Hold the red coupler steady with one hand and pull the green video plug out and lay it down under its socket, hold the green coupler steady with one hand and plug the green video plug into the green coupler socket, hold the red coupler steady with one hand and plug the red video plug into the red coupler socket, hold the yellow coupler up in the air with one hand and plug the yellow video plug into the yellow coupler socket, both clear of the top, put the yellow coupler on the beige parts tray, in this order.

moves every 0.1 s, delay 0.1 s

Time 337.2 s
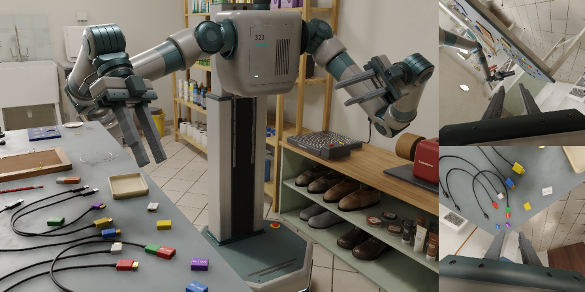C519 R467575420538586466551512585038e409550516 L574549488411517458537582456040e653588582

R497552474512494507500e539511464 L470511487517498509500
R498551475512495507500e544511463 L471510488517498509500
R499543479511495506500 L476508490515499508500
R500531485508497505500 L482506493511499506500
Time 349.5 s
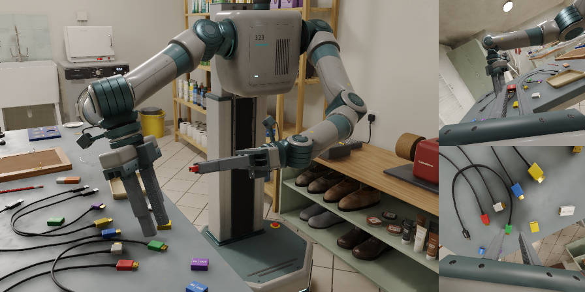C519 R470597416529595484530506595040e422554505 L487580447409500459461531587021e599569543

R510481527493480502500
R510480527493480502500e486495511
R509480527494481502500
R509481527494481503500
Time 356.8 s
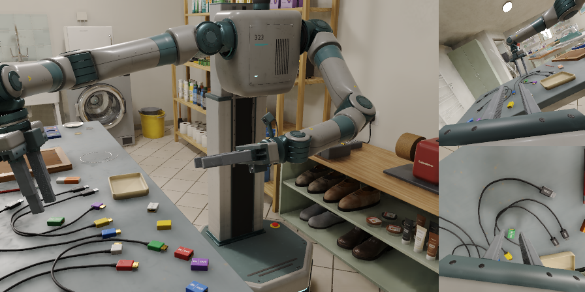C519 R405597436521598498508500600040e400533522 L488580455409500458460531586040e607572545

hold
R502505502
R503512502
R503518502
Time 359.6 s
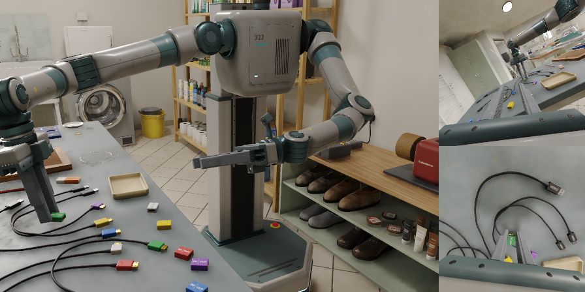C519 R409602434521598497505502600022e402536521 L486580454409500458460531586040e604571545

R548477478492487499500 L489499496
R554478484491487498500 L491499497
R556478493491487498500e506509495 L494499498500500500500
R556479505492487498500
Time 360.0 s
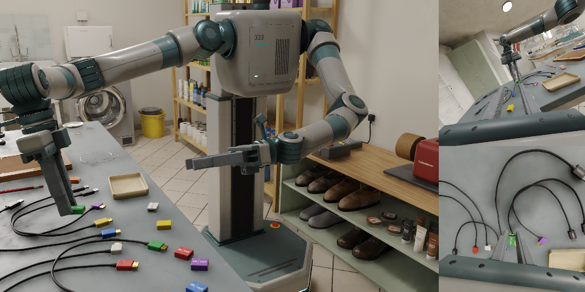C519 R427594426523597491489512599021e405539517 L482580452409500458460531586040e600571544

R556481514492488498500
R555482521493489498500
R554483527494490497500e491495511
R552484531495490497500e492495510
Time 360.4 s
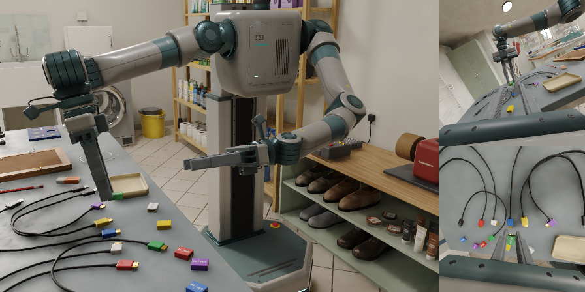C519 R447587431526596485475521594021e401537521 L481580452409500459461531587040e599571544

R550486534495490498500e493496509
R548487536495491498500e494497508
R546487535496492498500e497501505
R541490531497494498500
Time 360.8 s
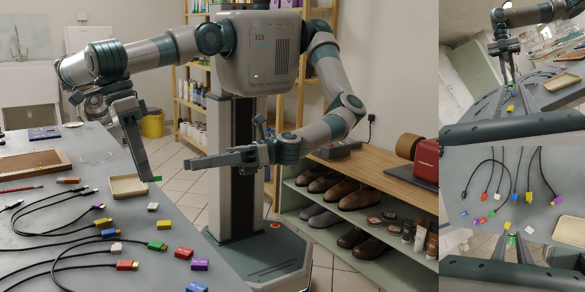C519 R465582442529594482464528589021e399535524 L481580452409500458460531586040e599571544

R534493524498496499500
R524496516 L500499501
R515498510
R508499505
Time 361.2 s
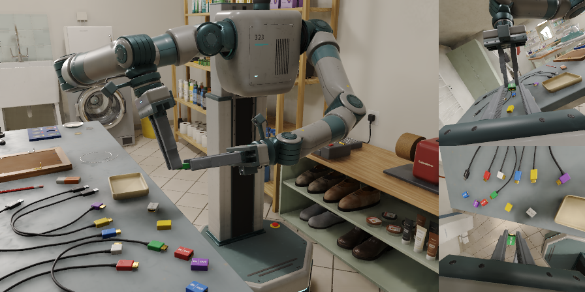C519 R477580450531593481460531586021e399535524 L481580452409500458460531586040e599570544

R503499503
hold
L501498502500500500460
hold
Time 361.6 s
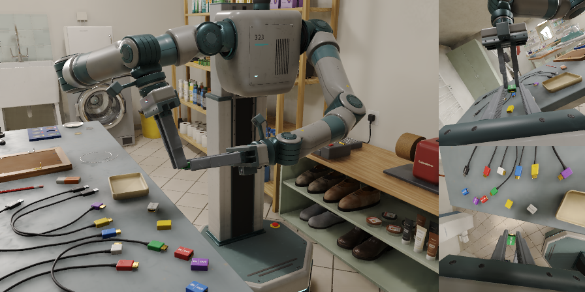C519 R478580450531593481460531586021e400536523 L481580452409500458460531586040e599570544

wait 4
R500499502
hold
hold
hold
R500500502500500500519
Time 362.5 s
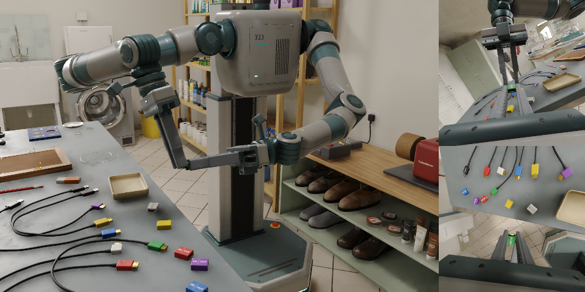C519 R478580450531593481460531586021e400536523 L481580452409500459461531587021e599570544

hold
hold
R500498501
R497498499
R492499497500501500500
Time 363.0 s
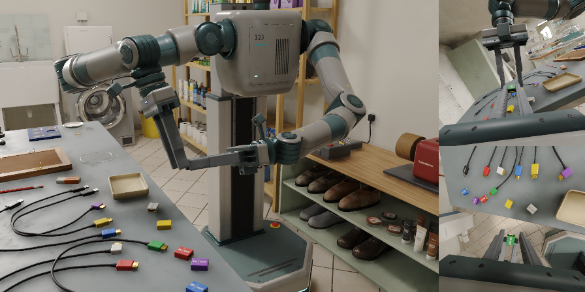C519 R478581450531593481460531587040e400536523 L481580452409500458460531587021e599570544

R487501491501504499500
R486505484503508499497
R487508476505513498500
R491511472507517497500
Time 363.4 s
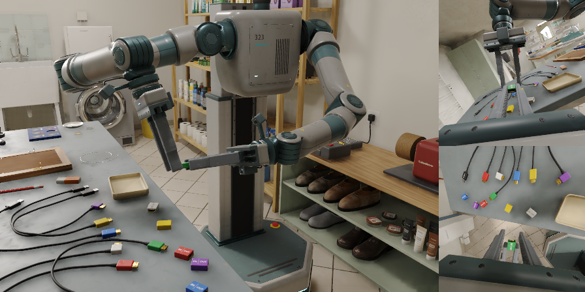C519 R473582446531593482466529590037e401537522 L481580452409500458460531587021e599570544

R493513470508519497500
R495513470508520497500
R495513470507520497500
R495513470507520497500
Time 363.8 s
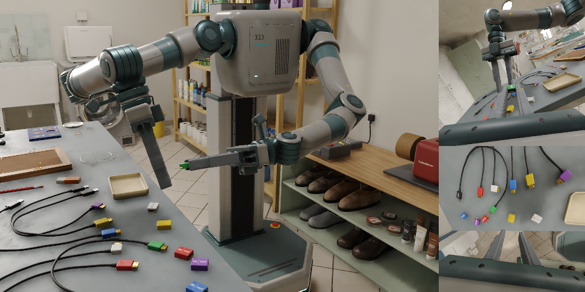C519 R471587434531594484490520598037e408545515 L481580452409500458460531587021e599570544

R494513470507520497500
R495513469507520497500
R495513470507520497500
R495513470507520497500
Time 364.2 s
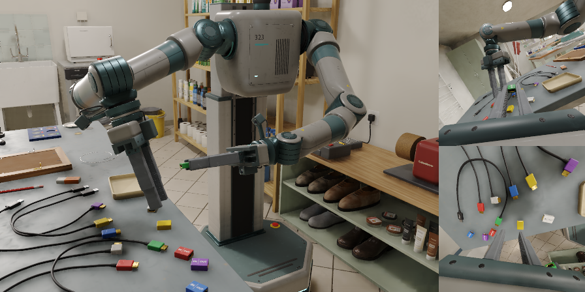C519 R468592423532594486515509598037e417551508 L481580452409500458460531587021e599570544

R495511474507518498500
R496508479505514499500
R497505487503509499500
hold
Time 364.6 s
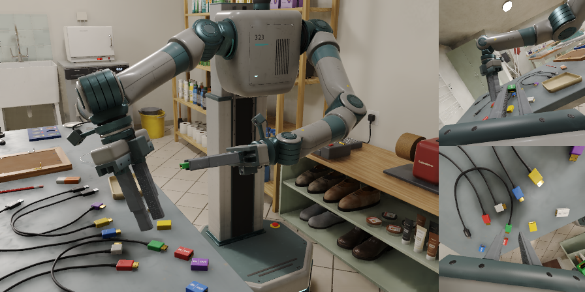C519 R467597413532594488535500593037e425552502 L481580452409500458460531587021e599570544

hold
hold
R500499501499500501500
hold
